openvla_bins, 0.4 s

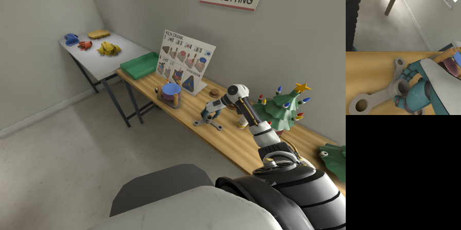R 228 17 721, 0 61 79, -100 0 0, 36, tips 15 22 124, 24 73 125, 6 72 125, -10 40 66, -21 39 59. Base. Camera 615, 0 -61 -79

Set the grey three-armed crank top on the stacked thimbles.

128 122 121 128 128 128 46 129 148 122 127 120 126 127 121 125 128 128 125 129 128 124 128 128 128
